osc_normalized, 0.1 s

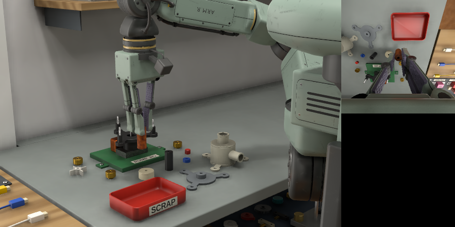R 585 96 144, 1 0 -100, 0 100 0, 16. Camera -213 703 444, 73 -63 -27, -65 -76 -1

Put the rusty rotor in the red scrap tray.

[-0.112, 0.064, -0.056, 0.000, 0.000, 0.000, 0.84]
